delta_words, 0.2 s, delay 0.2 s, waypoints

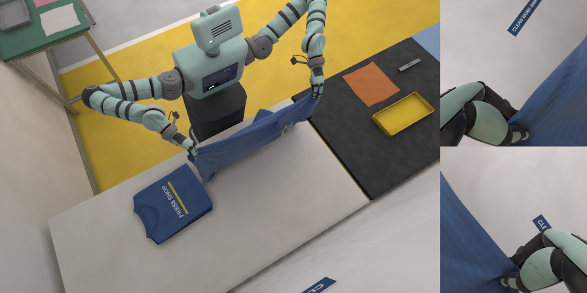R -115 823 285, 31 87 -38, 74 -47 -49, 0, tips 10 31 105, 18 39 104, 3 39 105. L 372 827 544, 17 90 -41, -8 43 90, 0, tips 13 -29 105, 18 -41 105, 4 -40 106. Base. Camera 2051, -2 93 36, 100 3 0

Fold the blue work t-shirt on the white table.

R near 1 tipaway 0t507533483i496480488m501490494 L left 2 up 1 near 1 tipaway 4 ccw 2 tipright 1t504465482i497521488m502512492 B500500500
